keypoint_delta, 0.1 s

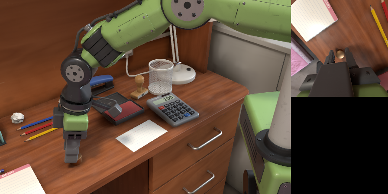R -177 489 541, -20 98 -6, -26 0 97, 36. Camera 1285, 0 53 85, 100 0 0

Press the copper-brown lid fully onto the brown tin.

R498500499501500501501500501
